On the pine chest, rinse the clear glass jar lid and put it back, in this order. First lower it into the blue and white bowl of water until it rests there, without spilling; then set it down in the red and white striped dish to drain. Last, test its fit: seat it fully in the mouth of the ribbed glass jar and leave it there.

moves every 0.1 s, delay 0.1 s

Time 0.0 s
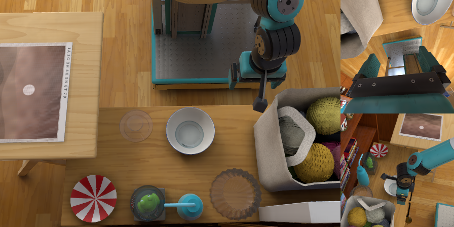C572 R549682330500600500400500498094e532583388

hold
R496502499
R489506498
R479512496
R469517495500500500496
R462521494499500500500
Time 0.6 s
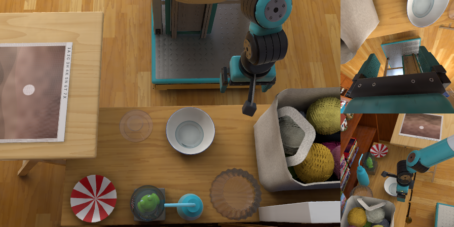C572 R540687328500600500400500498090e529584384

R458524494498500500500
R456525494496500500500
R457525495493500500496
R458524496491500500500
R457525496490500501500
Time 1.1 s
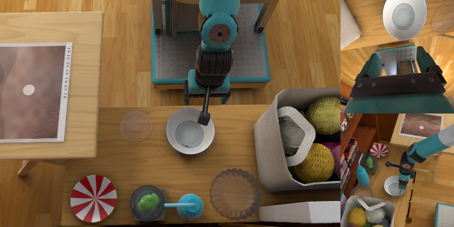C572 R519700325501600492400501498086e521587377

R457526495489500501500
R458526496489500500497
R458526496490500500500
R459526496491500500500
R458528496493500500500
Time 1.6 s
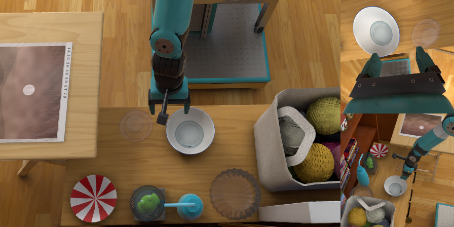C572 R495714323501596473400500498083e506595369

R459529497495500500500
R461528496
R467526497
R474522498
R483515498
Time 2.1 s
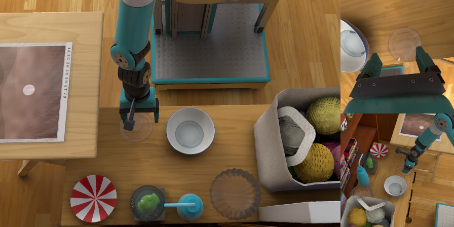C572 R475730321501595468400500498083e487609363

R490509499
R496505500
R498503500
hold
R500500500
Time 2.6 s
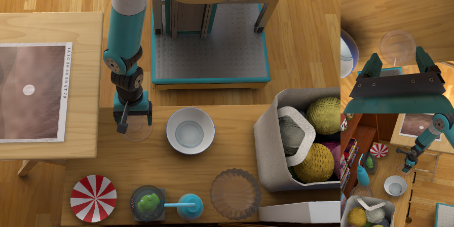C572 R471734320501595468400500498083e482613361

hold
R501499500500500500493
R500504498
R500511496500500500486
R500513496
R500511497
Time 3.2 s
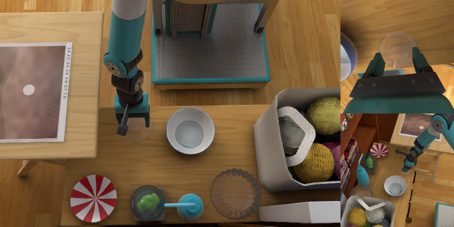C572 R471737319501595468400500498068e481617359

R500506498
hold
hold
R500500500500500500474
hold
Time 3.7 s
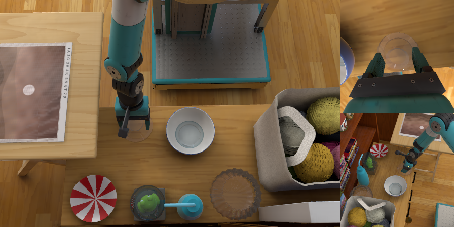C572 R471739318501595468400500498058e481618358

hold
hold
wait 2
R502491500
R504480499
R510467497
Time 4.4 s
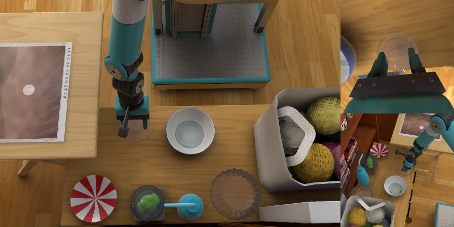C572 R472735318501595468400500498051e483615360

R518460495
R531461493502500500500
R542469492504500500500
R549480492504500500500
R551489492503500499500
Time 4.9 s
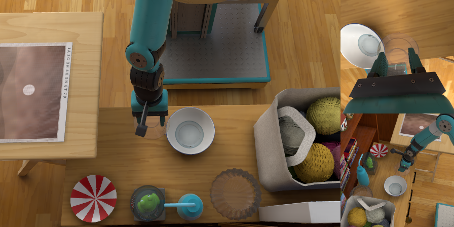C572 R490717315501596472400500498051e501601364

R550497492502500499500
R547500493
R535502495501500500500
R523503497
R513504498
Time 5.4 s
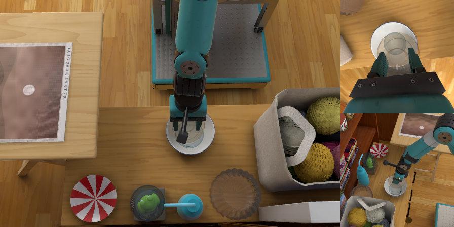C572 R511717312501597475400501498051e513600362

R506503499
hold
R500499500
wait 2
R500507500
R500515500
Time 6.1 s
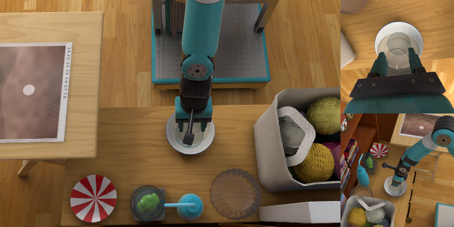C572 R513718312501597475400501498051e516601360

R500522500
R500525500
R500521501
R500516501
R500512500
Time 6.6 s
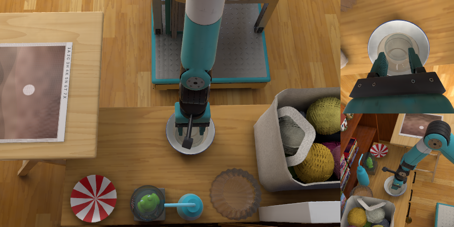C572 R513730312501597475400501498051e515610352

R500508500
R500505500
R500504500
hold
hold
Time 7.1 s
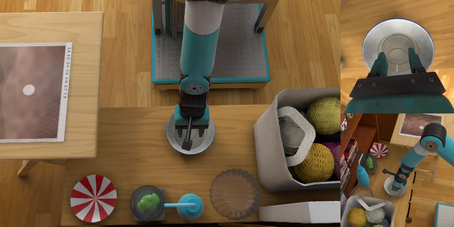C572 R513734311501597474400501498051e515613351

R500500500500500500510
R500500500500500500517
hold
hold
hold
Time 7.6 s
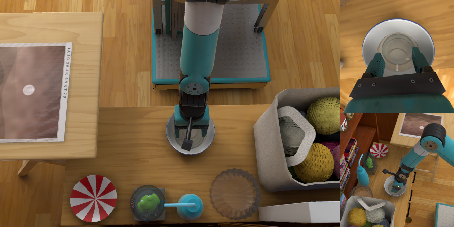C572 R513734311501597474400501498068e515613351

hold
hold
hold
hold
hold
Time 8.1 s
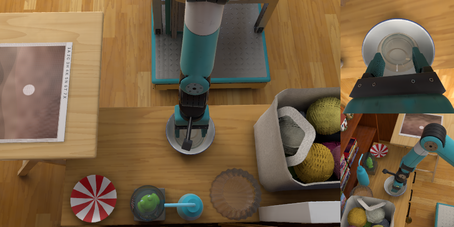C572 R513734311501597474400501498068e515613351

hold
R500500500500500500474
hold
hold
hold
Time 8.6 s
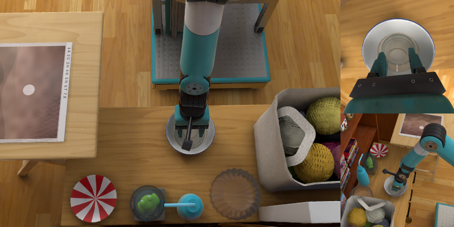C572 R513734311501597474400501498051e515613351

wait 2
R500491501
R498481501
R492468500
R485460499
R472462497500501500500
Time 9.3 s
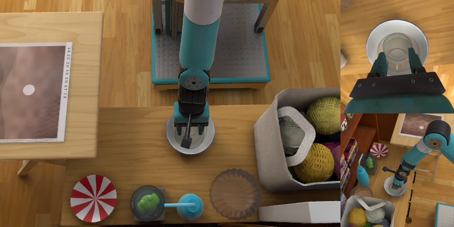C572 R511724312501597474400501498051e513603358

R460473495500503500500
R452484489499507500500
R450493483498510501500
R451499477497512501500
R454500472497514501500
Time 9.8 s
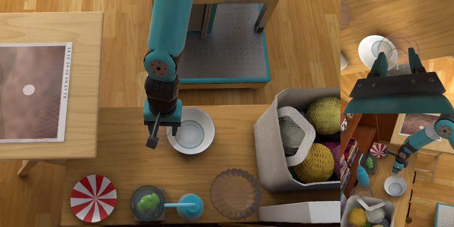C572 R490714307499596473400501508051e503601362

R457499467497516501500
R461497463497516501500
R464495459497516501500
R467495458497515502500
R469495457497513502500
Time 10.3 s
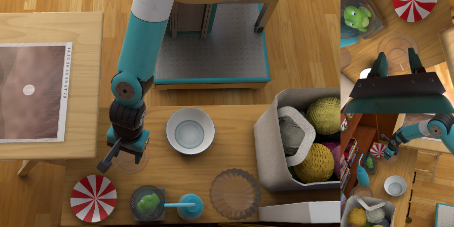C572 R466713285488595470408501539051e493616354

R469497457497511501500
R468504460498507501500
R467514465499504501500
R469524477
R473530488
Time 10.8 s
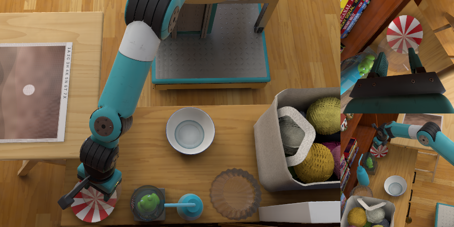C572 R448716264482594470415500552051e486643345

R482526495
R492519498
R497511499
R499507500
hold
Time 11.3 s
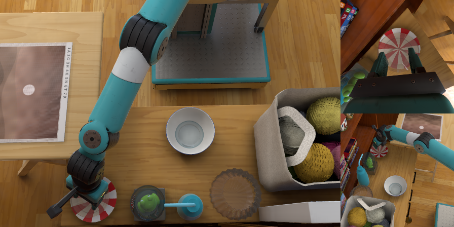C572 R441727262482593469415500552051e483656344

hold
hold
R501506500
R501512500
R501514500
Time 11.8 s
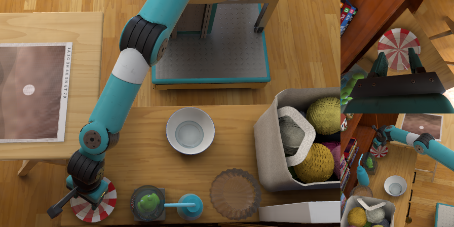C572 R441728262482593469415500552051e483657344

R500512500
R500510500
R500507500
R500505500
R500504500
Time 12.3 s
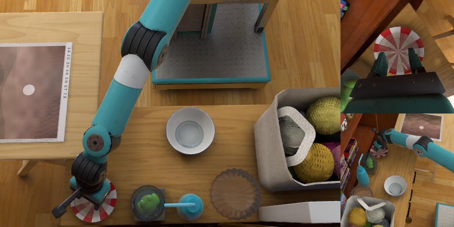C572 R441735262482593469415500552051e483663344

hold
R500501500
hold
hold
R500500500500500500510
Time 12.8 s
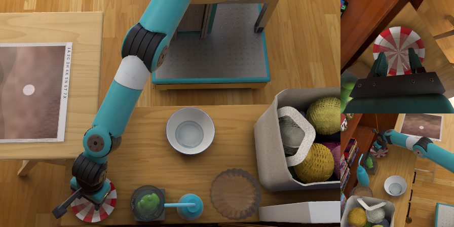C572 R441736262482593469415500552051e483664344

R500500500500500500517
hold
R500499500
hold
hold
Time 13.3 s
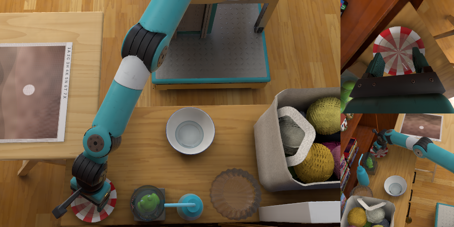C572 R441736262482593469415500552068e483664344

hold
hold
hold
hold
hold
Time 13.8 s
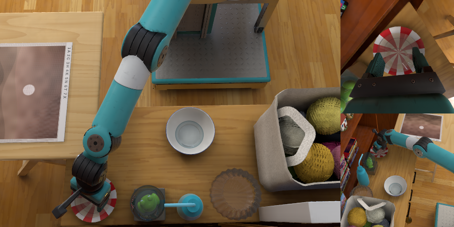C572 R441736262482593469415500552068e483664344

R500501500
R500502499500500500474
hold
R500501500
hold
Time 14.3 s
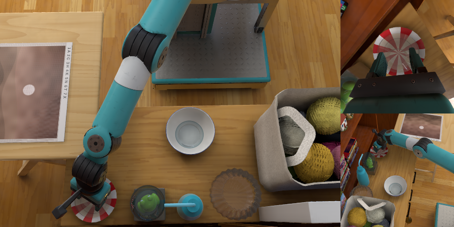C572 R441736262482593469415501552051e483665344

hold
hold
R500493501
R500483501
R502467501
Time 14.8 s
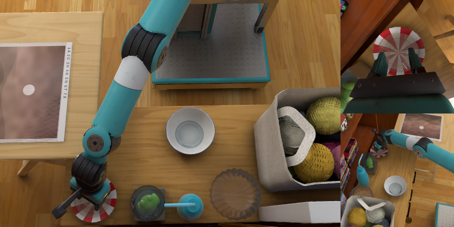C572 R441734262482593469415501552051e483661344

R505458502
R509451504
R513451508
R518452511500499500500
R523454513500497500500
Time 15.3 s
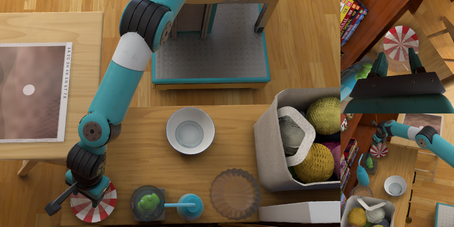C572 R445713264482593469415500552051e486640346

R528457515501496500500
R531464518501495499500
R535468519501493499500
R539471520501492499500
R542476521501491500500
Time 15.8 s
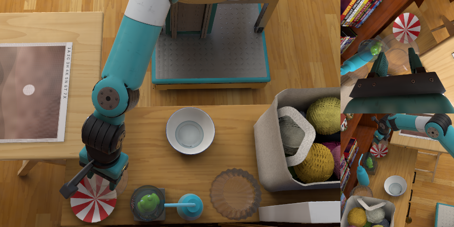C572 R462690274485594468410501543051e497609358

R545480521501490500500
R546486519501490499500
R548490517501490499500
R550495514501491500500
R552499511501491500500
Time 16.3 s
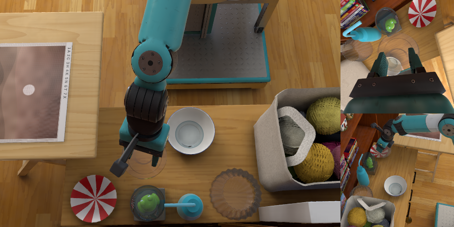C572 R485681284491594467404501528051e507596367

R551503506501491499500
R552507501501491499500
R550512495501493500500
R548516489500494500500
R545519483500495499500
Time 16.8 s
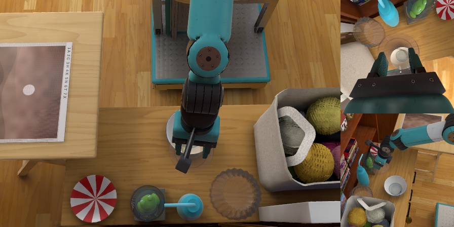C572 R516685286497595468401500511051e521595366

R541521479500497499500
R539524475
R534523473
R530524471
R524522472
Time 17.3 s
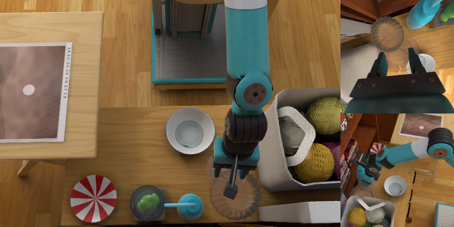C572 R537698273499595468400501507051e532610353

R516516479
R510511486
R504506492
R502504496
hold
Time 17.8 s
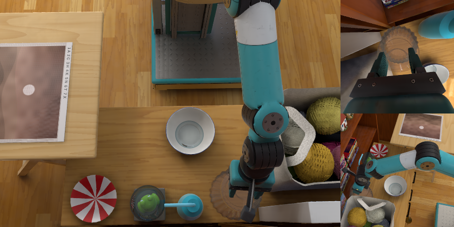C572 R544705264499595467400501507051e535619347

hold
hold
R500501500
R500503500
R500504500
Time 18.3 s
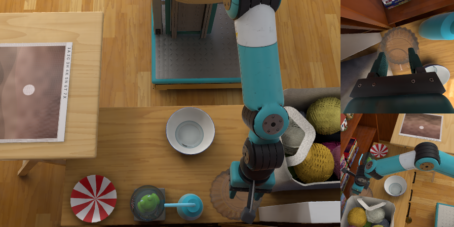C572 R544706264499595467400501507051e535620347

R500505500
R500506500
R500505500
R500504500
R500504500
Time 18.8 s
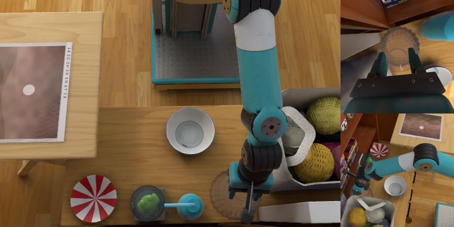C572 R544709264499595467400501507051e535621346

R500505500
hold
hold
R500501500500499500531
R500500500
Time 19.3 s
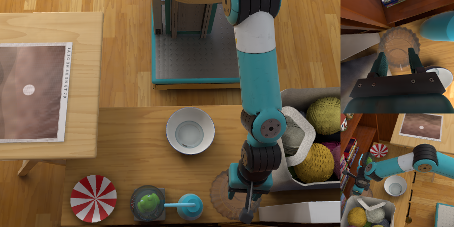C572 R544710264498595467400501507051e535622346

hold
R500499501
R499494503
R498488505
R497479512
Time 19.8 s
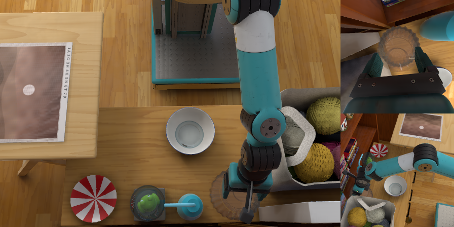C572 R544709265499595468400501506082e535621346

R495474520
R494470526
R494472531
R497474532
R499480528
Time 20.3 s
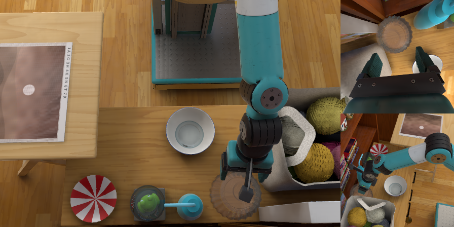C572 R541694278499594467400501506082e532602360

R500486521
R500491514
R500496507
hold
hold
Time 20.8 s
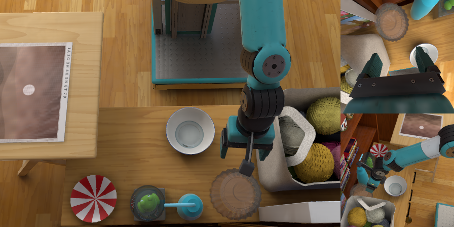C572 R541688286499594467400501506082e532596366

hold
hold
hold
hold
hold
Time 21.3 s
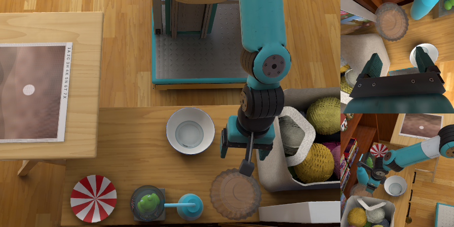C572 R541688286499595467400501506082e532596366

hold
hold
hold
hold
hold
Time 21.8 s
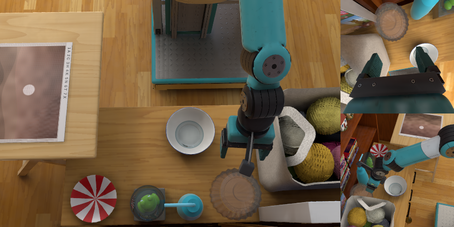C572 R541688286499595467400501506082e532596366

hold
hold
hold
hold
hold
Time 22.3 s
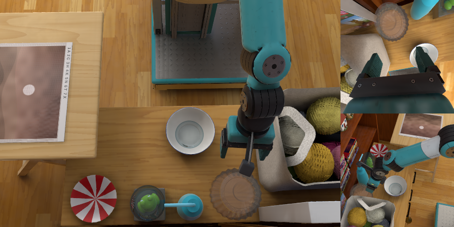C572 R541688286499595467400501506082e532596366

done
